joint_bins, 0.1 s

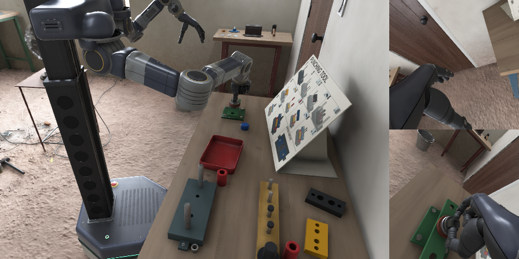R joints 29 79 -89 73 95 -53 -27, 567 -39 892, 1 -1 -100, 41 91 0, 8, tips 17 30 107, 18 63 108, 7 45 63, -10 41 57, -22 41 51. L joints 78 73 -54 116 70 -96 24, 425 337 1052, 0 0 -100, -100 0 0, 96, tips 15 12 123, 21 -106 124, 4 -106 125, -13 -107 122, -28 -104 102. Torso joints 549. Base. Camera 227 -1031 1425, 13 82 -55, 99 -15 0

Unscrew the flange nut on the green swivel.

117 127 136 105 144 105 81 0 128 127 128 128 128 128 128 128 128 128 128 128 128 128 128 128 128 128 128 128 128 128 255 128 128 128 128 128 128 128 128 128 128 128 128 128 128 128 128 128 128 128
